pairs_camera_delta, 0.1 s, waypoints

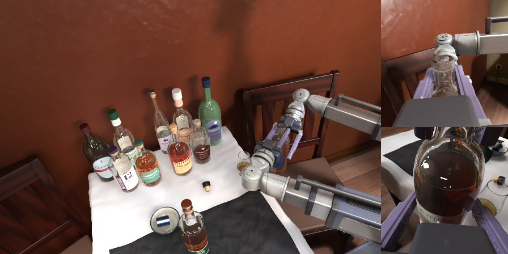R 331 94 1003, -46 87 -18, -81 -32 50, 80. L 323 11 938, 57 -61 55, 81 31 -50, 30. Camera 922, -13 -73 -67

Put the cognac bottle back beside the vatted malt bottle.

R: position x=+0 y=+0 z=+0 rotation rx=-0.4 ry=+0.3 rz=-0.2 | L: position x=+1 y=-1 z=+0 rotation rx=+0.2 ry=-0.2 rz=+0.1 grip=-30
